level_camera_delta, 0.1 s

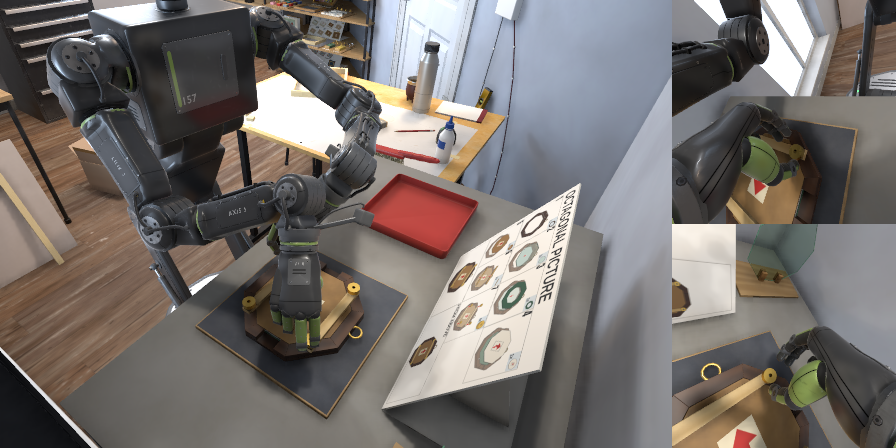R -25 550 391, 1 100 0, 2 0 -100, 36, tips 15 21 124, 24 72 125, 6 72 125, -10 40 66, -21 39 60. L -62 553 590, 0 100 0, 98 0 18, 36, tips 15 -22 124, 23 -73 125, 6 -73 125, -10 -40 66, -21 -39 60. Base. Camera 632, 2 64 77, 100 -4 0

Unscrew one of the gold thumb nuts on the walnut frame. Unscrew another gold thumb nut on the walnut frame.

R502516501501500500500t500500500i500500500m500500500r500500500l499500500 L500516500500499499501t500500500i500500500m500500500r500500500l500500500 B500500500
